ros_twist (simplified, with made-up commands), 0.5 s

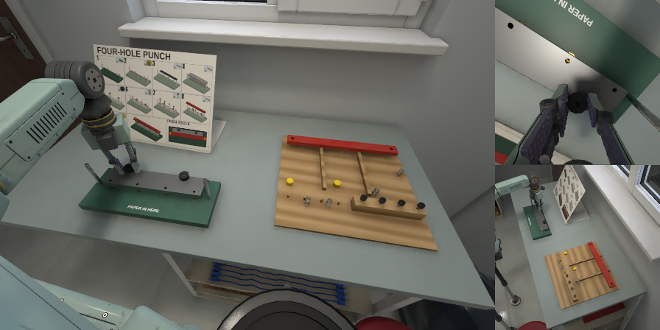R 450 508 69, 0 0 -100, -74 67 0, 26. Base. Camera 228 34 505, 62 30 -73, 43 -90 0

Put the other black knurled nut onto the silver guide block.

twist: {linear: {x: -0.001, y: 0.004, z: 0.002}, angular: {x: 0.00, y: 0.00, z: -2.02}}
gripper: {position: 0.018}
cmd_vel: {linear: {x: 0.000, y: 0.000}, angular: {z: 0.000}}
